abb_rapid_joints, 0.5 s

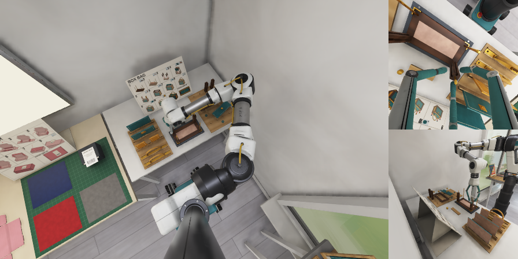R joints 86 45 -111 126 71 -68 -7, 463 -112 112, 5 8 -100, -3 100 8, 38, tips 0 -25 200, 22 13 199, -22 13 200. Torso joints 461. Base. Camera 27 -36 1154, 31 -18 -93, -50 -87 0
MoveAbsJ [86.5,45.4,-110.8,125.8,71.0,-68.2,-7.5], vmax, fine, tool0;
g_MoveTo 38.0;
Set_thumb [0.0,-25.0,199.8];
Set_index [22.1,13.0,199.4];
Set_middle [-22.3,12.6,199.7];
Set_torso [461.3];
Set_base [0.0,0.0,0.0];

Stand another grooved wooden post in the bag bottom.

MoveAbsJ [93.9,48.7,-108.7,128.2,79.1,-72.0,-2.3], vmax, fine, tool0;
g_MoveTo 39.9;
Set_thumb [0.0,-26.1,199.8];
Set_index [23.1,13.0,199.4];
Set_middle [-22.8,12.8,199.6];
Set_torso [455.5];
Set_base [-0.2,0.1,0.0];
